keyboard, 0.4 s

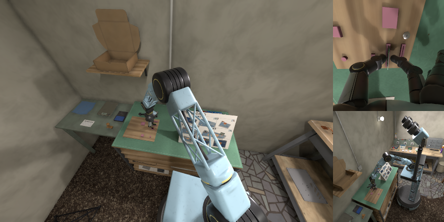R -140 878 635, 1 100 9, 16 -9 98, 9, tips 0 -17 176, 30 124 157, 0 15 178, -30 124 157. Base. Head 15 48. Camera 1741, 0 74 67, 100 0 0

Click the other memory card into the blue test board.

> x9 thumb 0 4 0 middle 0 -7 0
